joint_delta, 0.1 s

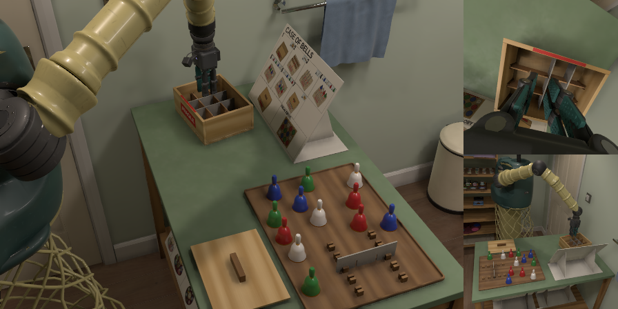R joints 117 -7 32 83 -38 -44 65, 784 118 154, 0 0 -100, 26 97 0, 24. Torso joints 737. Base. Camera -190 -1130 1125, 51 59 -62, 74 -67 -4

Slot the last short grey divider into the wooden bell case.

R523539485554485522498500 B500500500
